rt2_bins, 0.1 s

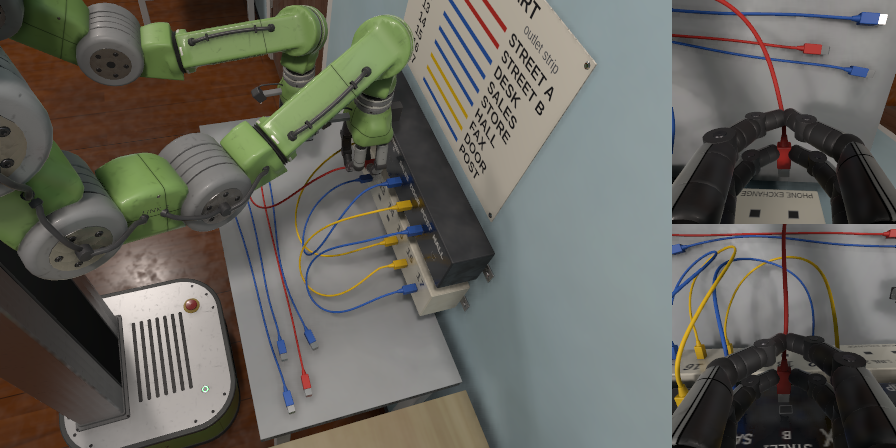R 526 -11 236, 1 0 -100, 2 100 0, 0, tips 19 -2 146, 18 7 147, -18 11 146, -18 -12 145. L 461 178 130, 0 0 -100, -1 100 0, 0, tips 19 5 147, 18 -5 146, -18 -11 146, -18 12 146. Base. Camera 254 -530 925, 23 49 -84, 95 -29 10

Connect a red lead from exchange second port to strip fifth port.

0 130 128 128 128 128 128 255 128 128 128 128 128 128 128 128 128 128 128 128 128 128 128 128 128 128 255 128 128 128 128 128 128 128 128 128 128 128 128 128 128 128
